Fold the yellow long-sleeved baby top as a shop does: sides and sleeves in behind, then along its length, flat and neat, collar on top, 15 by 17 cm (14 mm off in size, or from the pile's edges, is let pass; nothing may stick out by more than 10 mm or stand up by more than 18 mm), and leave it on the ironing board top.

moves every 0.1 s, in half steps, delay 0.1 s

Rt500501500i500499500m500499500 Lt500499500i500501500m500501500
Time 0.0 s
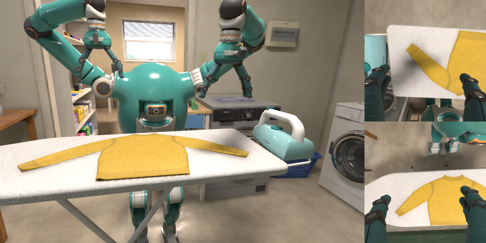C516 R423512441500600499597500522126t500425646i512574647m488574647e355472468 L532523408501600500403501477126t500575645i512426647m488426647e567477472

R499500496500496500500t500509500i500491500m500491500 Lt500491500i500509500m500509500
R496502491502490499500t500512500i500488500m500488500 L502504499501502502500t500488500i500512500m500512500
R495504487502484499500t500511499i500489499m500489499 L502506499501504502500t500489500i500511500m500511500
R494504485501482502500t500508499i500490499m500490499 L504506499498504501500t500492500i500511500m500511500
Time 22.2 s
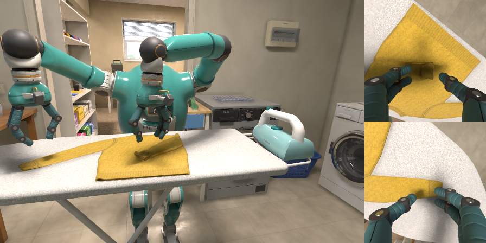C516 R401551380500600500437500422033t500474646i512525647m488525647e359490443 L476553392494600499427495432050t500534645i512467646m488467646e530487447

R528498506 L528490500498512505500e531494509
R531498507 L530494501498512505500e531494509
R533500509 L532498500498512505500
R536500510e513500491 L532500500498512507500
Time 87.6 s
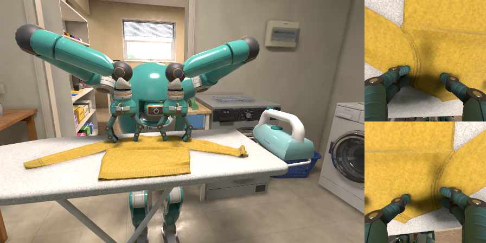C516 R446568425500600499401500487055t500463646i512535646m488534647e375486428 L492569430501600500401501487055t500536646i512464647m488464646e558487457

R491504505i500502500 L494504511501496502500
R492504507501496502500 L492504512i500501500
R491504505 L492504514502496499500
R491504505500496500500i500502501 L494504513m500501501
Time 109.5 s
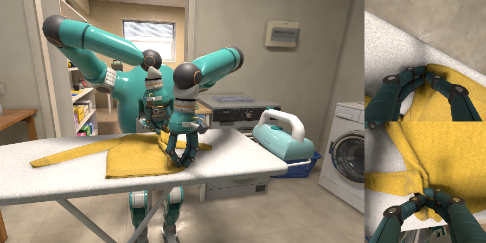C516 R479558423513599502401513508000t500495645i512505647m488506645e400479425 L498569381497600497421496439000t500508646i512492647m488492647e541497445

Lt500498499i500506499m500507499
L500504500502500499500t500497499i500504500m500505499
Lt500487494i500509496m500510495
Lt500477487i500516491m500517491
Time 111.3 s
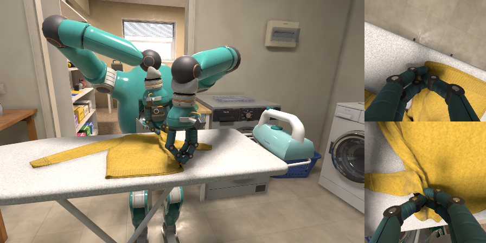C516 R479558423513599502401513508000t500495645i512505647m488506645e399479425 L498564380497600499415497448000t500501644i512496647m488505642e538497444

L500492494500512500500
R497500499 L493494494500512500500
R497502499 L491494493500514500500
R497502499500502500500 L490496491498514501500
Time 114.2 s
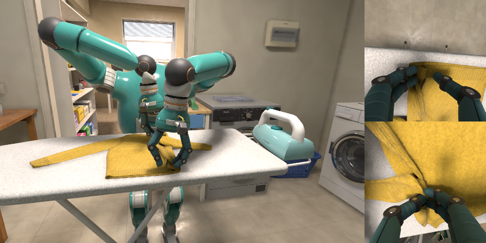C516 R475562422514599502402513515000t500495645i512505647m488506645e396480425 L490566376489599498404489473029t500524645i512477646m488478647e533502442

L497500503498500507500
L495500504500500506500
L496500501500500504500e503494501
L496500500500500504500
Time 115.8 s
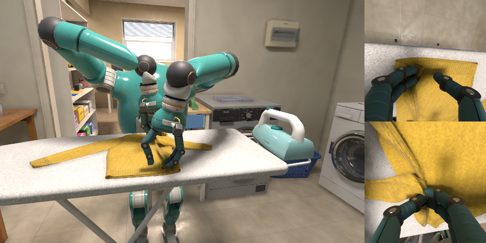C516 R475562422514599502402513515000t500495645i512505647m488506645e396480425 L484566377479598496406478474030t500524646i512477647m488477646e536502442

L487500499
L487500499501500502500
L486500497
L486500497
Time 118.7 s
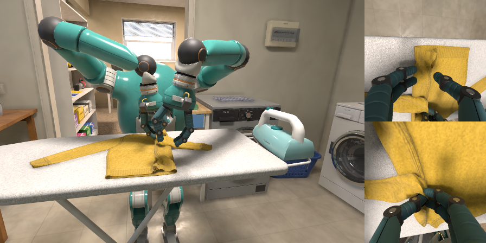C516 R475562422514599502402513515000t500495645i512505647m488506645e396480425 L490553384477597495404477482030t500524646i512477647m488477646e546494448

L547492533499512496500
L541494534499510496500
L536498531499510496500
L533500530500510496500
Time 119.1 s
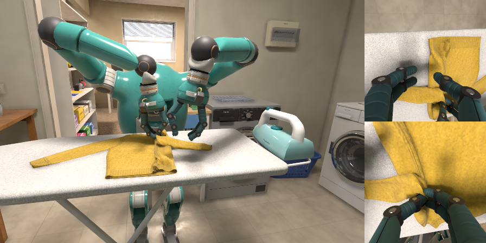C516 R475562422514599502402513515000t500495645i512505647m488506645e396480425 L500551392480598496403479490030t500524646i512477647m488477646e556491454

L530502529500510494500
L529502530500510494500
L527504530502510493500
L525506531501508491500
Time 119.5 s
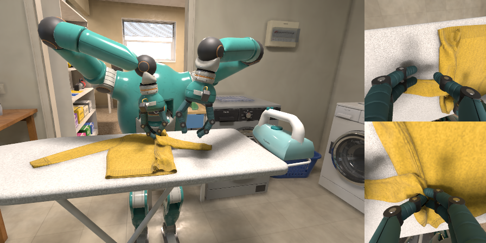C516 R475562422514599502402513515000t500495645i512505647m488506645e396480425 L507551399484599497401484498030t500524646i512477647m488477646e563490459

L525506531501508491500
L522506530501508491500
L520508529501508491500
L519508527501508491500e508488514
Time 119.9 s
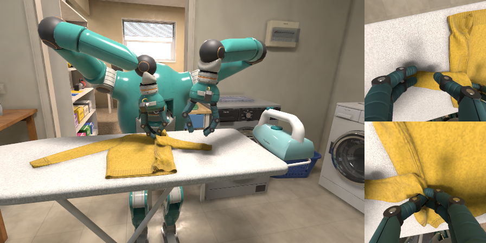C516 R475562422514599502402513515000t500495645i512505647m488506645e396480425 L512552406490599498401490504030t500524646i512477647m488477646e567489463

L518508525503508490500e507490512
L514508525501508491500
L513510523501506491500
L512510521502506493500
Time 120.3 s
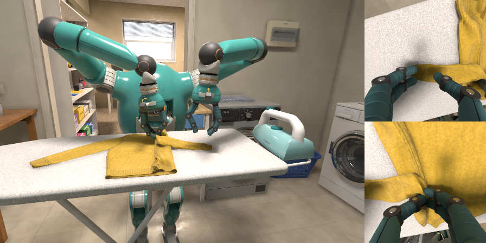C516 R475562422514599502402513515000t500495645i512505647m488506645e396480425 L516554410496600499401496510030t500524646i512477647m488477646e569487466

L509508518502506493500
L506504510
hold
L500500500
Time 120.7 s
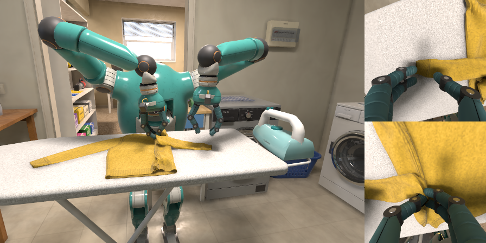C516 R475562422514599502402513515000t500495645i512505647m488506645e396480425 L518555414501600500401501513030t500524646i512477647m488477646e570487467

hold
L497500499t500504500i500496500m500496500
L493498494500498500500t500513500i500487500m500487500
R502498499 L489496487500494500500t500520500i500480500m500480500
L485494482500494500500t500525500i500475500m500475500
L483494479500494500500t500526500i500473500m500473500
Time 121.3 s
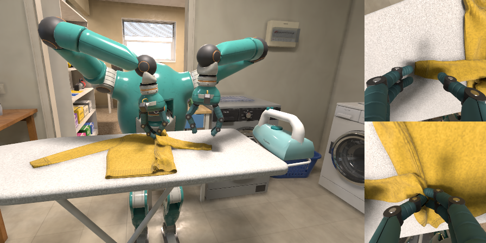C516 R475562422514599502402513515000t500495645i512505647m488506645e397480425 L517555413500600500401500511053t500536646i512466647m488466647e569487466

R500498500500498500500 L482496477500494500500i500479500m500479500
L482496477500492500500t500512499i500488499
R503498501 L482496475500492500500
L479496474500492500500
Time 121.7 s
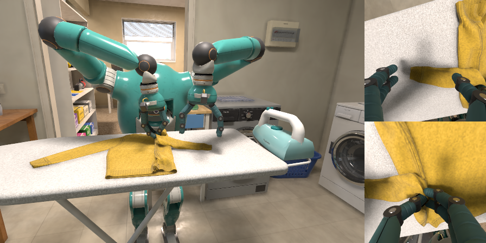C516 R475561422514599502402513514000t500495645i512505647m488506645e397480425 L513554408500600500400500506105t500561646i512439647m488439647e564487462

L477498473500492500500t500501500
R502498499 L477498473500492500500
L476498471500492500500
R502498499500498500500 L478498470500492500500
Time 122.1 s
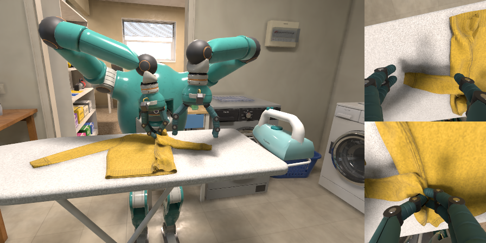C516 R476561422514599502402513514000t500495645i512505647m488506645e397480425 L508553402501600500400501500110t500564645i512437647m488438647e558488457

L478500470500492500500e466498483
R503498501 L476500471498492501500
R503498501499500498500 L474500471498492501500
L476500471500492500500
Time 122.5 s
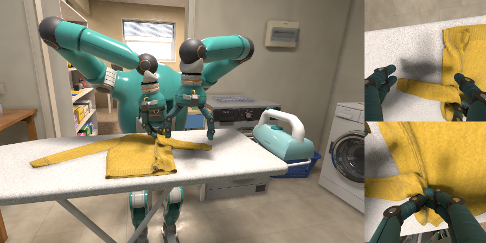C516 R476561422514599503402513513000t500495645i512505647m488506645e397480425 L503553396500600500400500494110t500564645i512437647m488438647e551488453

R500498500500498500500 L474504467500492500500
L472508466500494500500
R503498501 L470512467500494500500
L472514466498492501500
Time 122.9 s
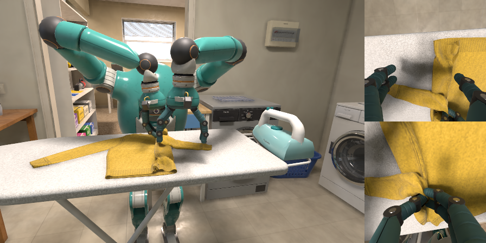C516 R476560422514599502402514512000t500495645i512505647m488506645e397480425 L498554389500600501401500489110t500564645i512437647m488438647e542491448

R502498499 L473514468498492501500
R502498499499498498500 L475516469500494500500
L479518474500496500500
R500498500 L484518480
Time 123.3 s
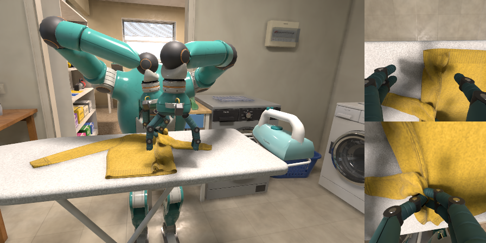C516 R477560422515599502402514512000t500495645i512505647m488506645e397480425 L492557382500600501401500483110t500564645i512437647m488438647e533495444

R503498501 L489516487498498501500
R503498501 L493516492
R502498499502498499500 L497516497
R502498499 L497516499
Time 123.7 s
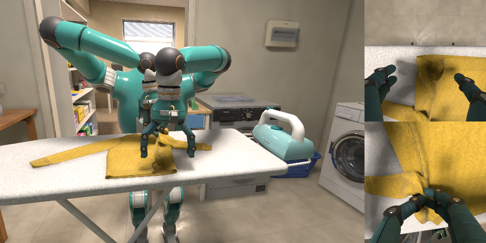C516 R477560422515599502402515511000t500495645i512505647m488506645e397480425 L489561379500600500402500482110t500564645i512437647m488438647e529499442

L498514501
L498514501
R500498500 L500514500
R502498499 L500514500
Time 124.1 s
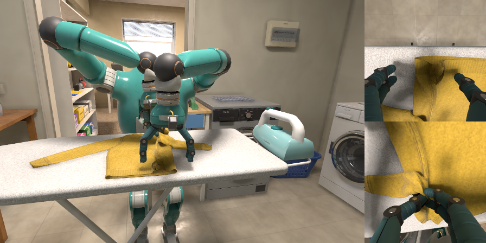C516 R477559422515599503402515510000t500495645i512505647m488506645e397480424 L489564379500600500402500482110t500564645i512437647m488438647e529500442

R502498499 L500512500
R503498501500498500500 L500512500
L500512500
L500510500
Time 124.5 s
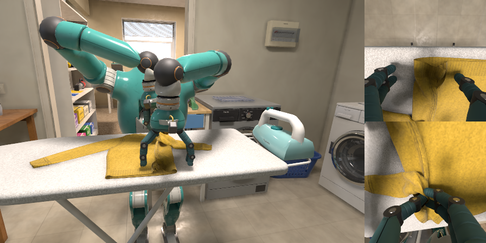C516 R478559422515599503402515510000t500495645i512505647m488506645e398480424 L489567379500600500402500482110t500564645i512437647m488438647e529501441

hold
hold
hold
L502500499t500493500i500507500m500506500
R502500499 L506500500t500487500i500512500m500511500
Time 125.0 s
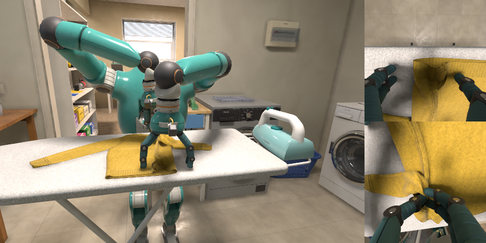C516 R478559422515599503402515510000t500495645i512505647m488506645e398480424 L489568379500600500402500482109t500564645i512438647m488438647e529502441

R504498500499498498500 L508500499i500512500m500511500
R504498500 L506500500t500493500i500512500m500511500
R504498500498496501500 L506500500t500496500i500512500m500511500
R506498500 L507502502t500496500i500512500m500511500
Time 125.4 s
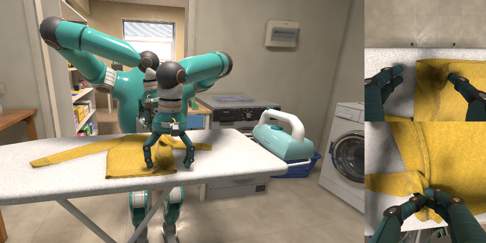C516 R479558422516599503402516508000t500495645i512505647m488506645e398480424 L490568378500600500402500482082t500551646i512453647m488451647e530502441

R506498500500498500500 L509502501t500494500i500512500m500511500
R506498500499498498500 L509500501t500492500i500505500m500510500
R504498500499496498500 L508500499t500491500i500505500m500505500
R505496502500496500500 L508500499t500491500m500504500
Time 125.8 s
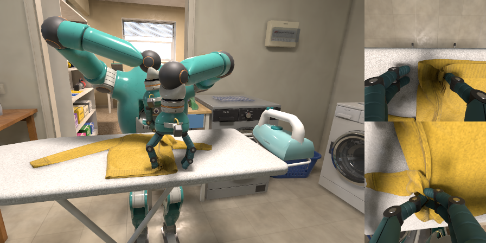C516 R480558422516599503401516507000t500495645i512505647m488506645e399480424 L492568379500600500402500482065t500546646i512464647m488463647e532502442

R506498500500496500500 L509500501t500498500m500503500
R506498500 L507500502t500489498i500510498m500511498
R506498500499496498500 L507500502t500498500i500501500m500501500
R507496502 L509500501t500488498i500508499m500508498
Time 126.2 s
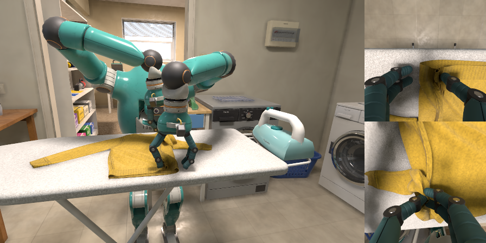C516 R481557422516599503401516503000t500495645i512505647m488506645e400480424 L493568379500600500402500482048t500535645i512470646m488471646e533502442

R507498502500496500500 L509500501t500499501i500496501m500496501
R508498499 L509502501
R508498499500496500500 L509502501m500495501
R506498500 L508500499t500502501i500498500
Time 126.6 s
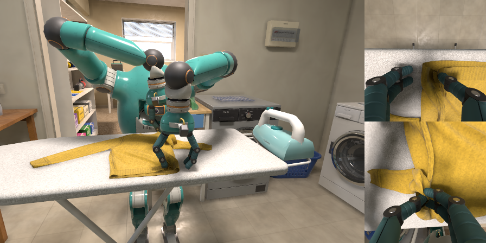C516 R483557422516599503401516501000t500495645i512505647m488506645e401481424 L495568379500600500402500482048t500533646i512468647m488469647e535501442

R504498500499496498500 L508500499t500501500
R504498500 L511502500
R506498500500498500500 L511502500
R506498500500498500500 L511500500
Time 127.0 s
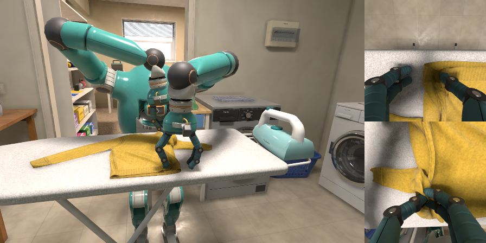C516 R484556422517599503401517498000t500495645i512505647m488506645e402481424 L497568379500600500402500482052t500536646i512467647m488467647e536501442

R504498500 L511500500t500498500
R504498500500498500500 L509502501
R504498500500496500500 L509502501t500497500
R504498500 L509500501t500497499
